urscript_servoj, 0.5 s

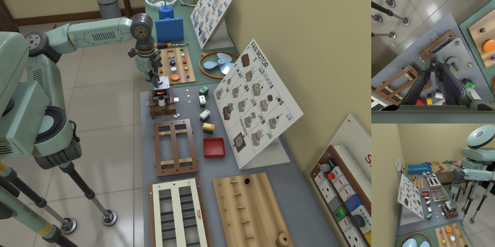R joints -107 110 74 111 65 96 -152, 518 308 137, 0 0 -100, 60 80 0, 7. Torso joints 554. Base. Camera 571 -477 770, 6 66 -75, 99 -14 -4
servoj([-1.8669, 1.9283, 1.2936, 1.9410, 1.1367, 1.6840, -2.6492])
rq_move(240)
set_torso([0.554])
set_base([0.000, 0.000, 0.0000])

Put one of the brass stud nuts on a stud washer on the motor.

servoj([-1.8652, 1.9074, 1.2926, 1.9497, 1.1543, 1.6905, -2.5529])
rq_move(243)
set_base([0.000, 0.000, -0.0001])
